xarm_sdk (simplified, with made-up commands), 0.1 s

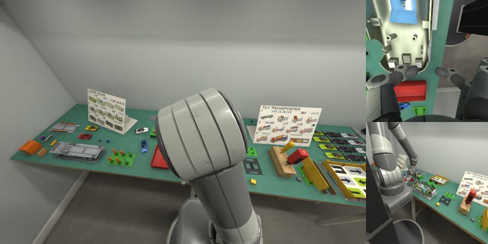R 364 142 102, -8 8 -99, -99 6 8, 37, tips 0 -31 158, 30 124 158, 0 29 161, -30 124 158. Base. Camera 21 162 812, 70 5 -71, 8 -100 0
arm.set_servo_cartesian([364.1, 142.3, 102.3, 175.2, 4.4, -93.9])
arm.set_gripper_position(207)
arm.move_thumb(0.0, -31.3, 158.2)
arm.move_index(30.3, 124.0, 157.7)
arm.move_middle(0.0, 29.1, 160.5)
arm.move_ring(-30.3, 123.9, 157.8)
base.move(0.0, 0.0, 0.0)

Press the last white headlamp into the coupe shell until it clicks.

arm.set_servo_cartesian([358.0, 143.3, 102.3, 179.4, 0.7, -92.9])
arm.set_gripper_position(211)
arm.move_thumb(0.0, -32.2, 157.6)
arm.move_index(30.3, 123.9, 157.9)
arm.move_middle(0.0, 29.4, 160.4)
arm.move_ring(-30.3, 123.9, 157.9)
base.move(0.2, 0.0, 0.0)
